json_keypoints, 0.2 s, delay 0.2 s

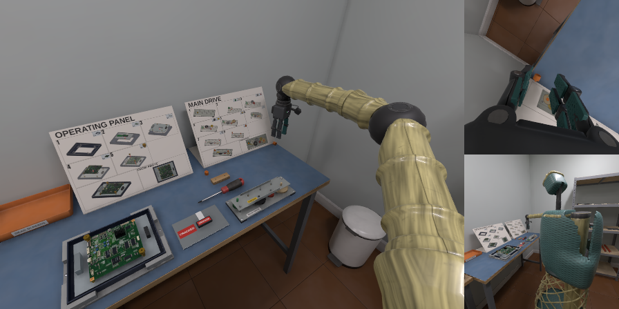R 921 -560 88, 0 0 -100, -51 86 0, 44. Base. Head -20 35. Camera 134 -30 606, 77 -27 -58, -33 -94 0
{"arm": {"points": [921.6, -560.2, 207.8, 937.6, -587.5, 87.8, 905.0, -532.9, 87.8]}, "base": [0.0, 0.0, 0.000], "head": [-0.341, 0.619]}

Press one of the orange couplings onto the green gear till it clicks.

{"arm": {"points": [922.6, -563.0, 192.3, 933.8, -592.3, 72.2, 910.9, -533.6, 72.3]}}
